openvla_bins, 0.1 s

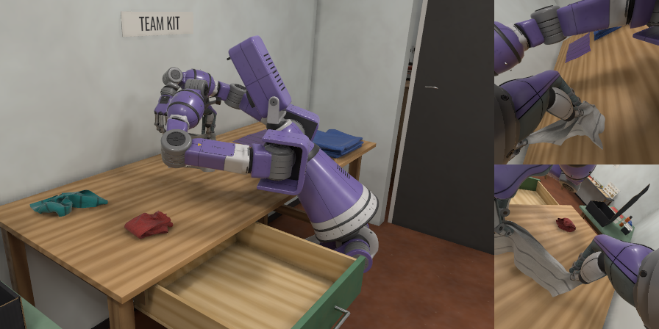R -317 -134 1712, -3 94 35, -22 34 -92, 0, tips 14 39 125, 22 49 125, 5 50 126, -13 47 122. L -145 -116 1677, -3 94 35, -23 33 -92, 0, tips 15 -38 124, 21 -50 125, 4 -49 126, -13 -47 121. Base. Camera 1491, 3 -94 -35

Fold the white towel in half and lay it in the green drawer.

128 128 128 128 128 128 2 128 128 128 128 128 128 128 128 128 128 128 128 128 127 129 128 127 128 0 128 128 128 128 128 128 128 128 128 128 128 128 128 128 128
